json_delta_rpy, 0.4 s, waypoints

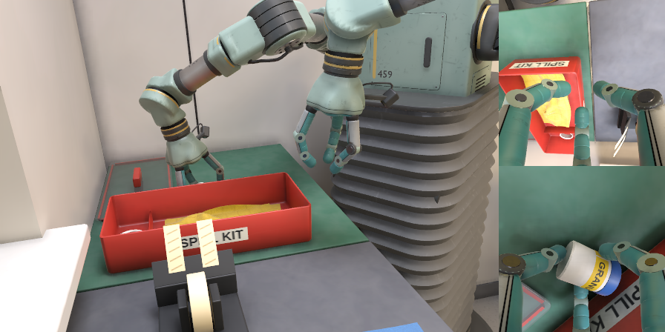R 473 -297 25, -21 16 -96, 28 96 10, 44, tips 0 -28 146, 27 15 147, -27 14 146. L 467 27 170, 7 -15 -99, 20 97 -14, 30, tips 0 23 147, 20 -11 146, -20 -11 146. Base. Camera 1053 404 435, -68 -64 -36, -67 74 -7

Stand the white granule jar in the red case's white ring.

{"right": {"position": {"x": -11.6, "y": -14.3, "z": 12.6}, "rotation": {"roll": 0.2, "pitch": -1.5, "yaw": 4.0}, "grip": 0.20, "thumb": {"thumb_x": 0.0, "thumb_y": 8.9, "thumb_z": -3.2}, "index": {"index_x": -15.0, "index_y": -6.1, "index_z": -6.0}, "middle": {"middle_x": 15.0, "middle_y": -5.1, "middle_z": -5.0}}, "left": {"position": {"x": 0.1, "y": 0.2, "z": -0.1}, "grip": 0.22, "thumb": {"thumb_x": 0.0, "thumb_y": 0.6, "thumb_z": 0.1}, "index": {"index_x": 0.4, "index_y": -0.7, "index_z": 0.2}, "middle": {"middle_x": -0.6, "middle_y": -0.5, "middle_z": 0.2}}, "base": {"forward": 0.1, "left": 0.1, "turn_left": 0.0}}
